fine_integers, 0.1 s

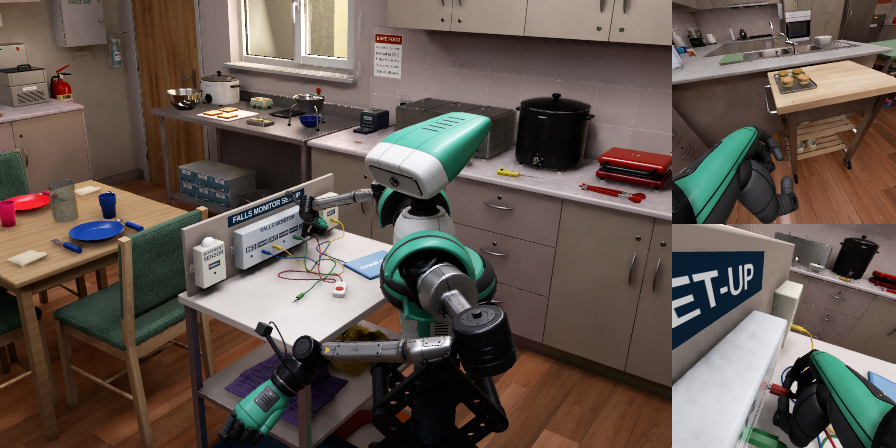R 365 -796 64, 31 -26 -91, -63 -78 1, 1, tips 17 35 106, 19 57 107, 7 45 63, -10 43 55, -22 42 50. L 417 436 165, 44 -26 -86, -50 -86 0, 13, tips 17 -27 107, 17 -67 108, 7 -44 74, -10 -41 66, -21 -39 60. Base. Camera 192 1443 998, 3 -93 -37, -100 -3 1
36451,-79581,6387,27719,-9736,5812,113,1693,3488,10554,1852,5711,10713,661,4491,6263,-1009,4322,5548,-2191,4173,5030,41710,43640,16514,28023,-7541,7709,1338,1690,-2701,10664,1728,-6683,10785,651,-4395,7410,-1000,-4058,6570,-2138,-3907,5963,0,0,0

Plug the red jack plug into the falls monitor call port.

37299,-79891,6244,27753,-9708,5832,0,2032,5054,9752,2211,4123,9748,662,4493,6255,-1019,4339,5508,-2152,4176,5039,41820,43599,16484,28031,-7542,7690,1293,1689,-2712,10663,1793,-6647,10769,650,-4376,7372,-1007,-4072,6536,-2117,-3916,5965,-7,5,-1
